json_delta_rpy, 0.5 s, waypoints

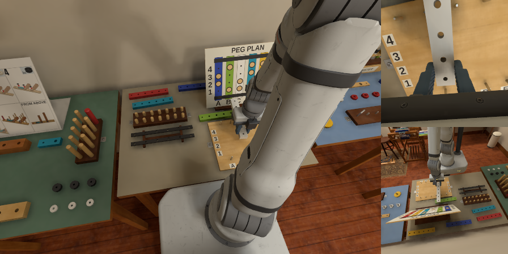R 345 -127 63, 1 0 -100, -10 -100 -1, 29. Base. Camera -7 138 675, 55 -9 -83, -16 -99 0

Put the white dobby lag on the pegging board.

{"arm": {"position": {"x": -5.7, "y": -33.6, "z": -12.9}, "rotation": {"roll": -0.6, "pitch": 0.2, "yaw": 5.4}, "grip": 0.16}}
